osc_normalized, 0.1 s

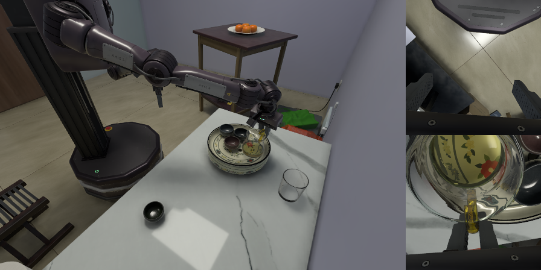R 711 -396 109, 21 16 -96, -59 81 0, 13. L 304 -44 123, 0 0 -100, 0 100 0, 110. Camera 343 -941 609, 15 75 -64, 98 -21 -1

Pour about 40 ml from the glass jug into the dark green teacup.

[-0.002, 0.000, 0.057, 0.000, 0.000, 0.000, 1.00, 0.000, 0.000, 0.000, 0.000, 0.000, 0.000, -1.00]
